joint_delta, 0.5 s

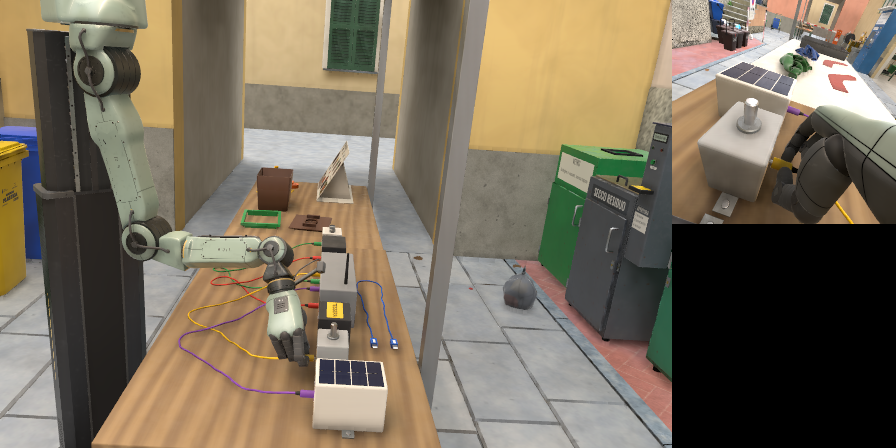R joints -36 7 91 -36 -75 89, 587 232 36, 25 23 -94, 71 -70 2, 0, tips 21 42 128, 24 68 131, 8 54 75, -14 52 67. Torso joints 734. Base. Camera 1423 -450 697, -71 64 -29, 65 76 7

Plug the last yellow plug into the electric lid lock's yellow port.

R493524469491495522500t505524485i506476483m500500500r500500500 B500500500
